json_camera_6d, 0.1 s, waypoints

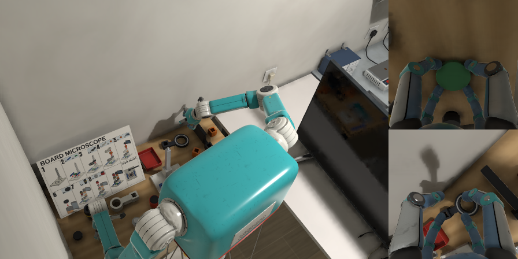R -38 -46 1935, -39 20 90, 39 92 -3, 42, tips 0 -28 123, 27 0 123, 0 28 123, -28 0 123. L -393 443 1698, -7 60 80, 87 43 -24, 52, tips 0 33 124, 33 0 124, 0 -33 124, -33 0 124. Base. Camera 2414, 8 -61 -79
{"right": {"position": [-0.038, -0.046, 1.935], "rotation": [0.830, -0.341, 0.442, 0.394, 0.918, -0.033], "gripper": 0.042, "thumb": [0.000, -0.028, 0.123], "index": [0.027, 0.000, 0.123], "middle": [0.000, 0.028, 0.123], "ring": [-0.028, 0.000, 0.123]}, "left": {"position": [-0.393, 0.443, 1.698], "rotation": [0.487, -0.678, 0.551, 0.870, 0.428, -0.243], "gripper": 0.052, "thumb": [0.000, 0.033, 0.124], "index": [0.033, 0.000, 0.124], "middle": [0.000, -0.033, 0.124], "ring": [-0.033, 0.000, 0.124]}, "base": [0.000, 0.000, 0.000]}

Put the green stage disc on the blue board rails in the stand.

{"right": {"position": [-0.038, -0.046, 1.935], "rotation": [0.828, -0.349, 0.438, 0.402, 0.915, -0.032], "gripper": 0.043, "thumb": [0.000, -0.028, 0.123], "index": [0.028, 0.000, 0.123], "middle": [0.000, 0.028, 0.123], "ring": [-0.029, 0.000, 0.123]}, "left": {"position": [-0.393, 0.443, 1.698], "rotation": [0.490, -0.676, 0.550, 0.868, 0.435, -0.239], "gripper": 0.035, "thumb": [0.000, 0.022, 0.120], "index": [0.018, 0.000, 0.118], "middle": [0.000, -0.017, 0.118], "ring": [-0.017, 0.000, 0.118]}, "base": [-0.001, 0.000, 0.000]}
